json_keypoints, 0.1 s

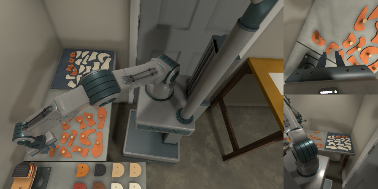R 556 373 852, 0 0 -100, -69 -73 0, 28. Base. Camera 159 539 1687, -1 -55 -84, -99 -11 8
{"arm": {"points": [556.0, 373.5, 971.6, 572.8, 391.0, 851.6, 539.6, 355.8, 851.6]}, "base": [0.0, 0.0, 0.000]}

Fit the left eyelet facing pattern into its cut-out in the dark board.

{"arm": {"points": [557.0, 373.6, 964.0, 573.8, 391.0, 844.0, 540.6, 355.9, 844.0]}}
